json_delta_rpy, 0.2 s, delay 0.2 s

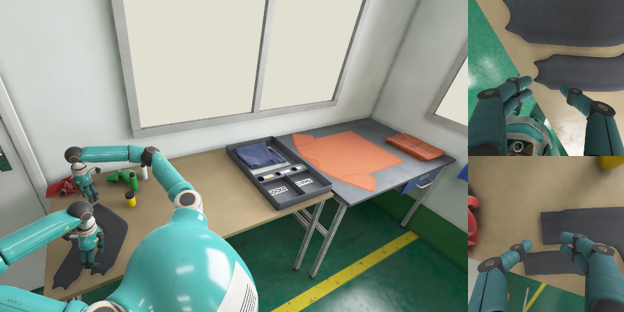R 611 -207 876, 0 1 -100, -97 22 0, 44, tips 0 -31 146, 12 30 147, -12 30 147. L 348 17 876, 0 0 -100, 36 -93 0, 44, tips 0 31 145, 12 -30 146, -12 -30 146. Base. Camera -244 396 1727, 23 -80 -55, -94 -33 8

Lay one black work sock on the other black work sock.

{"right": {"position": {"x": -1.4, "y": -1.1, "z": -5.4}, "rotation": {"roll": 0.2, "pitch": 0.7, "yaw": 0.0}}, "left": {"position": {"x": 0.4, "y": 2.5, "z": -4.5}, "rotation": {"roll": -0.6, "pitch": -0.1, "yaw": -0.3}}}
